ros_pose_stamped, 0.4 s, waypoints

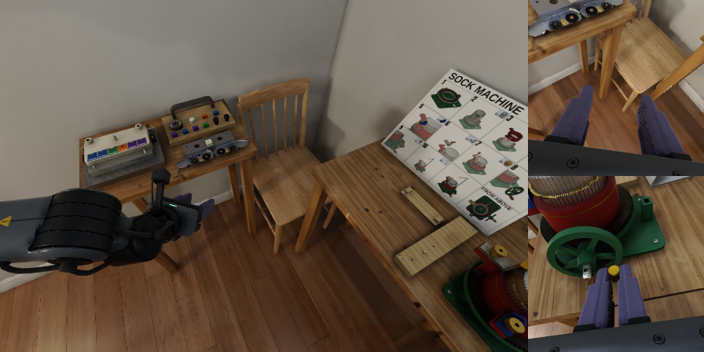R 239 -667 94, 72 45 -53, 51 -86 -3, 11. L 494 197 148, 73 -13 -67, -17 -98 0, 50. Base. Camera 234 8 624, 60 7 -80, 11 -99 0
right_pose: {position: {x: 0.2395, y: -0.6674, z: 0.0944}, orientation: {x: -0.846, y: -0.224, z: -0.462, w: 0.141}}
right_gripper: {position: 0.0113}
left_pose: {position: {x: 0.4935, y: 0.1968, z: 0.1480}, orientation: {x: 0.910, y: -0.080, z: 0.404, w: 0.035}}
left_gripper: {position: 0.0497}
base: {forward: 0.0000, left: 0.0000, turn_left: 0.000}

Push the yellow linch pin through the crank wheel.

right_pose: {position: {x: 0.2399, y: -0.6652, z: 0.0968}, orientation: {x: -0.823, y: -0.241, z: -0.493, w: 0.145}}
right_gripper: {position: 0.0001}
left_pose: {position: {x: 0.4937, y: 0.1967, z: 0.1480}, orientation: {x: 0.911, y: -0.080, z: 0.404, w: 0.035}}
base: {forward: 0.0001, left: 0.0001, turn_left: 0.000}
